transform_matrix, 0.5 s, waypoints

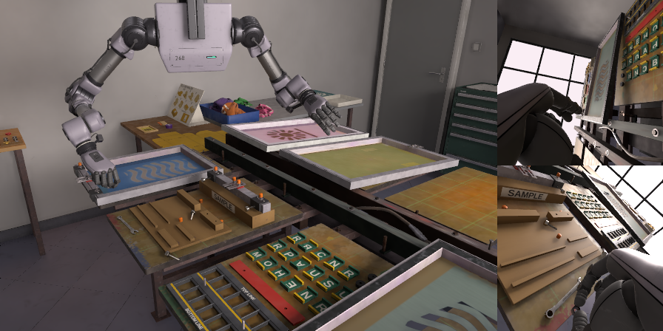R 360 -359 113, 0 0 -100, 72 69 0, 0, tips 15 36 108, 22 55 110, 5 44 68, -12 42 60, -27 38 54. L 427 413 282, 42 53 -74, -90 36 -26, 96, tips 15 12 123, 26 -105 124, 5 -106 125, -16 -106 122, -40 -102 103. Base. Camera 1645 -188 668, -90 23 -36, 25 97 0
right matrix: -0.692 0.722 0.003 0.360 0.722 0.692 -0.001 -0.359 -0.003 0.002 -1.000 0.113; gripper: 0.000; thumb: 0.015 0.036 0.108; index: 0.022 0.055 0.110; middle: 0.005 0.044 0.068; ring: -0.012 0.042 0.060; little: -0.027 0.038 0.054
left matrix: -0.131 -0.897 0.423 0.427 -0.769 0.361 0.528 0.413 -0.626 -0.256 -0.737 0.282; gripper: 0.096; thumb: 0.015 0.012 0.123; index: 0.026 -0.105 0.124; middle: 0.005 -0.106 0.125; ring: -0.016 -0.106 0.122; little: -0.040 -0.102 0.103
base: 0.000 0.000 0.000

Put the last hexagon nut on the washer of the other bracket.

right matrix: -0.692 0.722 0.003 0.360 0.722 0.692 -0.001 -0.358 -0.003 0.001 -1.000 0.113; gripper: 0.001; thumb: 0.016 0.038 0.107; index: 0.022 0.052 0.108; little: -0.027 0.039 0.054
base: -0.017 -0.047 0.002
